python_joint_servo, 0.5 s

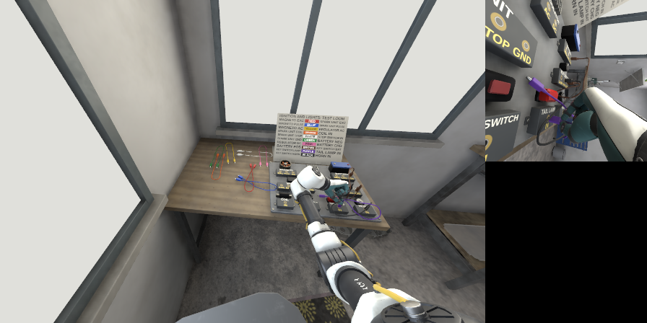R joints 24 23 68 -38 -94 31, 392 -553 75, -61 -41 -68, 51 -86 5, 0, tips 14 40 123, 16 55 125, 7 43 71, -10 41 63, -21 39 57. Torso joints 372. Base. Camera 77 -11 666, 74 -20 -64, -25 -97 1
arm.servo_j([0.414, 0.399, 1.187, -0.660, -1.645, 0.549])
arm.gripper.move(0.000)
arm.move_thumb(0.014, 0.040, 0.123)
arm.move_index(0.016, 0.055, 0.125)
arm.move_middle(0.007, 0.043, 0.071)
arm.move_ring(-0.010, 0.041, 0.063)
arm.move_little(-0.021, 0.039, 0.057)
torso.move(0.372)
base.move(0.000, 0.000, 0.000)

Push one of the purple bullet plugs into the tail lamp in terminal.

arm.servo_j([0.400, 0.388, 1.156, -0.659, -1.618, 0.579])
arm.move_thumb(0.016, 0.051, 0.119)
arm.move_index(0.019, 0.042, 0.120)
arm.move_middle(0.007, 0.044, 0.065)
arm.move_ring(-0.010, 0.042, 0.058)
arm.move_little(-0.021, 0.040, 0.053)
